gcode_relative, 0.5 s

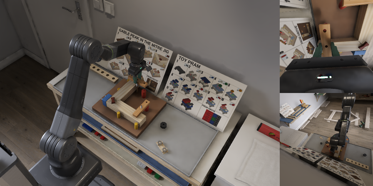R 653 16 155, 0 0 -100, -100 1 0, 29. Base. Camera -173 -611 1226, 53 39 -75, 59 -80 0

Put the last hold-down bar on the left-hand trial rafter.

G91 G1 X-2.0 Y1.1 Z-24.2 A0.0 B0.0 C0.0 S0.3
